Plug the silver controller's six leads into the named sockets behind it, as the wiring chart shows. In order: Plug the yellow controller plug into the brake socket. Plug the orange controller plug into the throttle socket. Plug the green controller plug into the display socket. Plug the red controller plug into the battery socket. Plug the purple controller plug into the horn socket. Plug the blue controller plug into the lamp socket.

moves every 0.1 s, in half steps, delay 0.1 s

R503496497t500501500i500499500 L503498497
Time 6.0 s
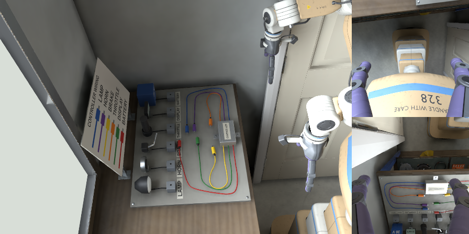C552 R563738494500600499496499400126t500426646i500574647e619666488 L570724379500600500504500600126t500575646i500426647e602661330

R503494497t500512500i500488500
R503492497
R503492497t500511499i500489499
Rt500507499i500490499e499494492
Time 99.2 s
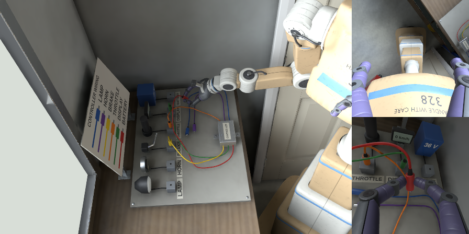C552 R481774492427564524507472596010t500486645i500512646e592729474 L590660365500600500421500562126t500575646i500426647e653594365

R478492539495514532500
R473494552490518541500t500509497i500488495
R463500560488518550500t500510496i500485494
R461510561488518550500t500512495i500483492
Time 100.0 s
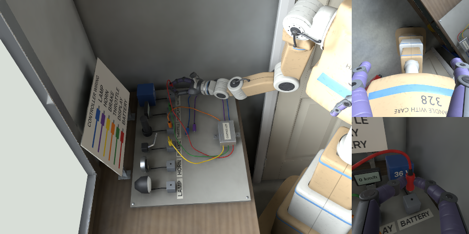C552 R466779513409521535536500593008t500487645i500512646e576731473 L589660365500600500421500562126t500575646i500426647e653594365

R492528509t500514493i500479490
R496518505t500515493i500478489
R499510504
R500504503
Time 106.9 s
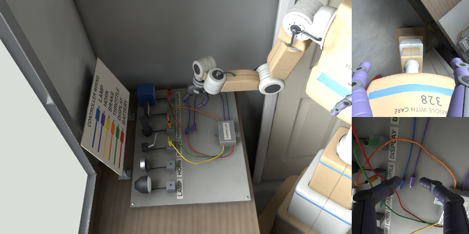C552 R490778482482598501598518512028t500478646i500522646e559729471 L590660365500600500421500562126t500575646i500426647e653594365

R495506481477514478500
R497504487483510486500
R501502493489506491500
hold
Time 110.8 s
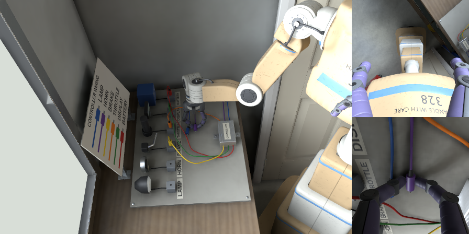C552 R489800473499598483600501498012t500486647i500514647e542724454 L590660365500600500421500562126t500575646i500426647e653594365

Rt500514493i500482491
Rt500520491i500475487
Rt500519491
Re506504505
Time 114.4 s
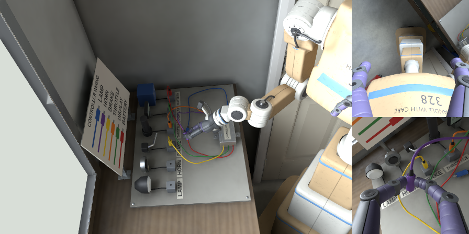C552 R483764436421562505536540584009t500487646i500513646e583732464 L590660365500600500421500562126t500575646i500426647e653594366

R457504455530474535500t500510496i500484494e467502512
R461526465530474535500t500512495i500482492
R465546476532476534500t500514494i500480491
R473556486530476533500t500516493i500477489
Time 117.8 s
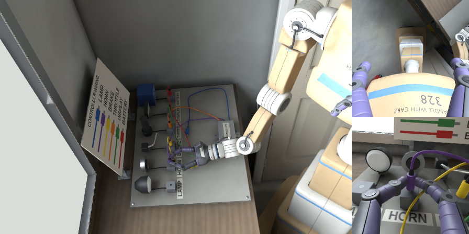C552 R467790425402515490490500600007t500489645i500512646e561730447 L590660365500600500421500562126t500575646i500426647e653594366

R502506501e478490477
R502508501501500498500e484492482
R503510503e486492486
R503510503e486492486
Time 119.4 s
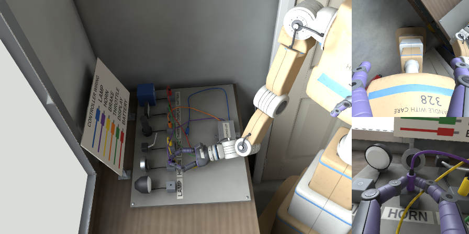C552 R467791424402516490490499599007t500489645i500512646e558728444 L589660365500600500421500562126t500575646i500426647e653594366

hold
Rt500520489i500470483
hold
R500496503t500518491i500473485
R502498501t500507496i500486493
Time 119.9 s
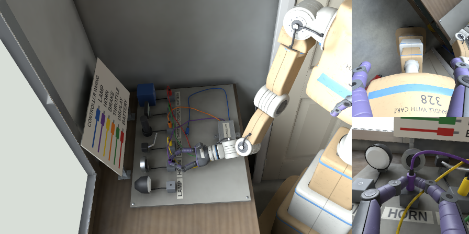C552 R467791424402516490490499599007t500489645i500512646e558728444 L590660365500600500421500562126t500575646i500426647e653594366

Rt500494500i500503499
Rt500489501i500509501
R504496501t500489501i500511501
R507494501
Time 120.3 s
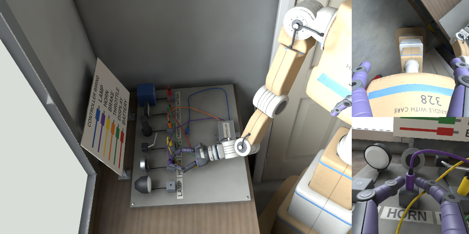C552 R467792425402516490490499600019t500481646i500517646e557728443 L590660365500600500421500562126t500575646i500426647e653594366

R512490502t500498500i500504500
R517484504
R528480507t500501500i500499500
R535476508499500502500
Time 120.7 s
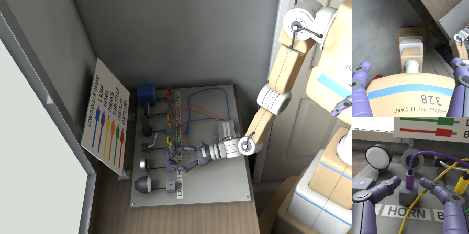C552 R469790425402516490490499600029t500477646i500522646e561730447 L590660365500600500421500562126t500575646i500426647e653594366

R540474512
R542470519499502502500e537506556
R542468524493506499500
R541470529484514494500
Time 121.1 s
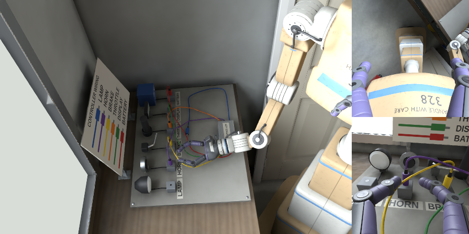C552 R477785429402517492492500600028t500477646i500522646e570732459 L590660365500600500421500562126t500575646i500426647e653594366

R536470532478522489500
R532468534470528486500
R528466536463532482500
R524468540461534481500
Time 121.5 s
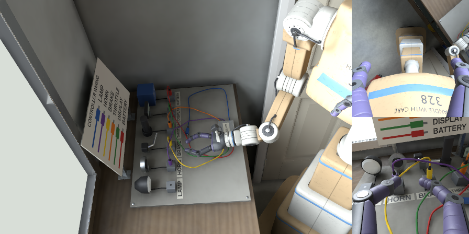C552 R484779436404526505510520598028t500477646i500522646e580732467 L590660365500600500421500562126t500575646i500426647e653594366

R518468541462532480500
R516468544462530477500e520494516
R512468546463528475500e512496517
R508468548462528474500e505498512
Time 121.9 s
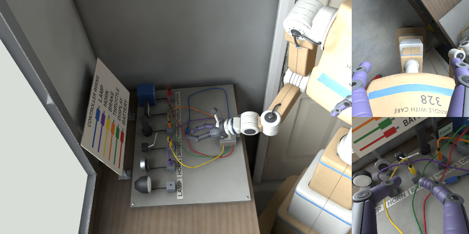C552 R488773446413546516537541583028t500477646i500522646e587731471 L590660365500600500421500562126t500575646i500426647e653594366

R505470548462526474500e496500507
R502470548463526472500e485500509
R499472548466524469500
R495474550464524468500
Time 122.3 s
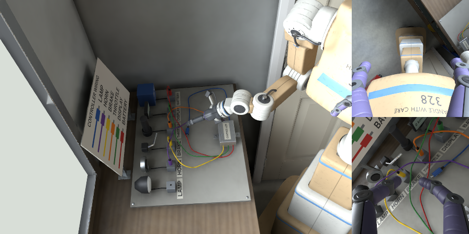C552 R488768456428567516561552560028t500477646i500522646e587730474 L590660365500600500421500562126t500575646i500426647e653594366

R489478551464524468500
R484484554467524465500
R487498551468524463500
R489516542469522462500
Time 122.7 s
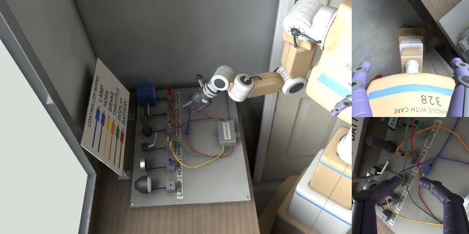C552 R486765467449586507582546534028t500477646i500522646e579732470 L590660365500600500421500562126t500575646i500426647e653594366

R487524531469522462500
R489526520472524462500
R494524511477520465500
R498520506481518469500
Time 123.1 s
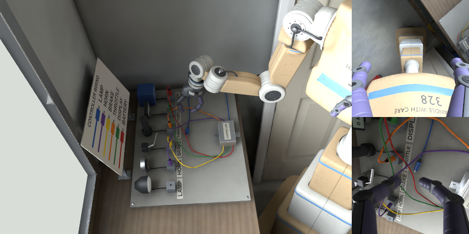C552 R483771472476597493596525511028t500477646i500522646e561731462 L589660365500600500421500562126t500575646i500426647e653594365

R500512503486512476500
R502506501491508485500
R503502500496504492500
hold
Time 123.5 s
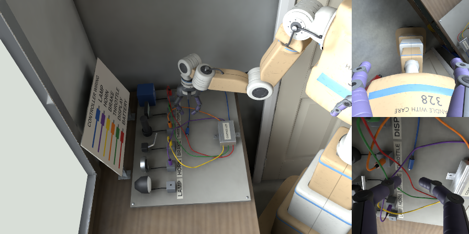C552 R483775472490598485599511502028t500477646i500522646e551728464 L590660365500600500421500562126t500575646i500426647e653594365

hold
R512524495498508496500
R521550487496514492500
R519552487496512492500
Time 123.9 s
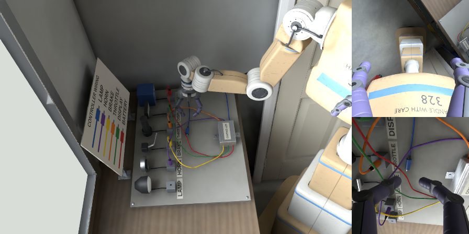C552 R485779471493599485600507497028t500477646i500522646e550728463 L590660365500600500421500562126t500575646i500426647e653594365

R513546490498512493500
R508542494499512494500
R504538495499508494500
R497532497500506497500
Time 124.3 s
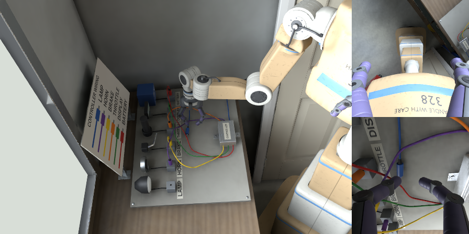C552 R487790469497598483599501489028t500477646i500522646e549727457 L590660365500600500421500562126t500575646i500426647e653594365

R491526498
R491520498500500500500
R490516500500500500500
R489512501
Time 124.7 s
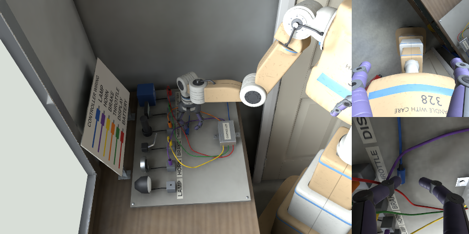C552 R485796468498598482599500487028t500477646i500522646e545725454 L590660365500600500421500562126t500575646i500426647e653594365

R490510500
R493508499
R494506501
R496506502
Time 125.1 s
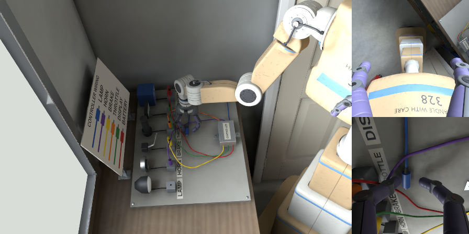C552 R482799468498598482599500487028t500477646i500522646e541723454 L590660365500600500421500562126t500575646i500426647e653594365

R497506500
R500504500
hold
R503500500
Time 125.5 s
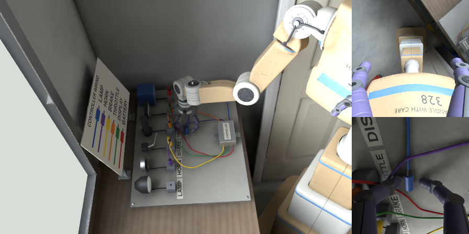C552 R481800468498598483599500487027t500478646i500522646e539722454 L590660365500600500421500562126t500575646i500426647e653594365

hold
Rt500504500i500496500
R502498501
Rt500504500
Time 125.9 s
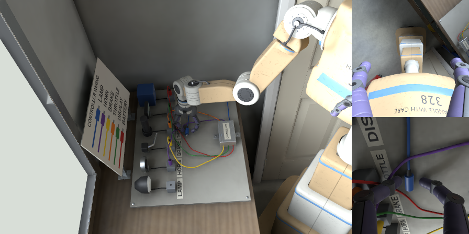C552 R481800469498598483599500487025t500480646i500521646e539722454 L590660365500600500421500562126t500575646i500426647e653594366

R503498500t500504500i500496500
R503498500t500504500i500496500
R503500500t500504500
R504502501t500504500i500496500
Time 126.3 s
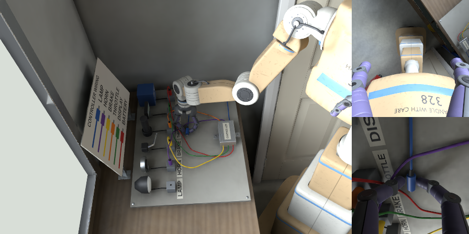C552 R480800469497598483599500487016t500484646i500516646e539722454 L590660365500600500421500562126t500575646i500426647e653594365

Rt500504500i500496500
Rt500505500
Rt500503499i500496499
Rt500510496i500486495
Rt500517492i500476489
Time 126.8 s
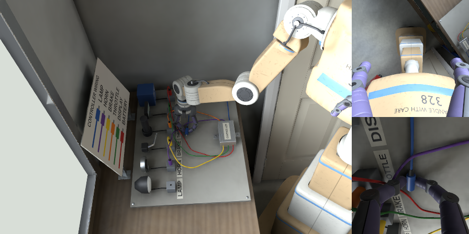C552 R480800469497598483599501487012t500486646i500515647e539722454 L590660365500600500421500562126t500575646i500426647e653594365

Rt500519491i500473487
hold
hold
R510498498
R515496497
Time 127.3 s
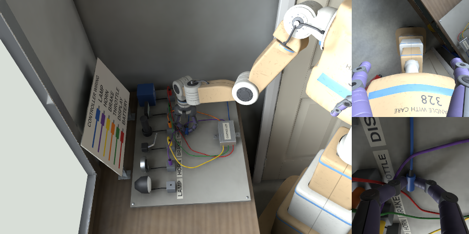C552 R480800469497598483599500487008t500488645i500513646e539722454 L590660365500600500421500562126t500575646i500426647e653594365

R518492497
R522488495t500515493i500478489
R528484494t500510496i500486494
R535484492t500508497i500489495
